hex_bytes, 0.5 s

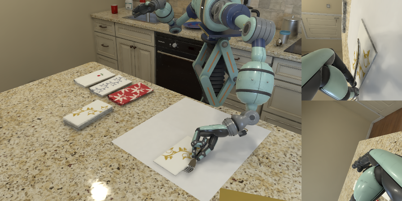R -44 275 1556, 3 -7 -100, -96 28 -5, 96, tips 15 -12 123, 21 106 124, 4 106 125, -13 107 122. L 150 613 694, -49 61 -62, 84 14 -53, 0, tips 15 -37 124, 17 -55 126, 7 -44 65, -10 -43 58. Camera 638, -1 49 87, 100 1 0

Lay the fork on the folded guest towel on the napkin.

8008008008008008000008008008008008008008008008008008008007C87EE7CD800800800FFF800800800800800800800800800800800800
